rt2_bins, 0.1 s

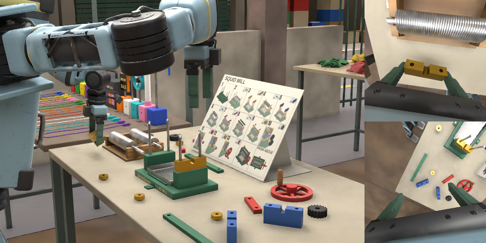R 400 -356 318, 0 0 -100, 72 70 0, 110. L 393 352 69, -8 6 -100, -11 -99 -5, 92. Base. Camera -226 -1389 544, 47 85 -23, 87 -49 -2

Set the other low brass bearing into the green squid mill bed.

0 128 128 128 128 128 128 0 125 128 129 127 114 127 65 128 128 128
